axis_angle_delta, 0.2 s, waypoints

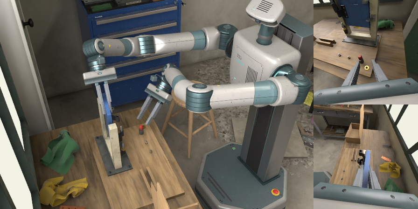R 809 -46 276, 13 65 -75, 98 -21 -1, 16. L 609 -128 65, 70 22 -68, 29 -96 -1, 45. Base. Camera 1151 1019 1274, -35 -66 -66, -88 48 -1

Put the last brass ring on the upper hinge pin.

right position: 0.0 0.0 0.2; rotation: 0.92 -0.35 -0.20 0.3; gripper: 0.0
left position: 0.0 0.1 -0.3; rotation: -0.95 -0.31 0.03 0.2
base: 0.0 0.0 0.0
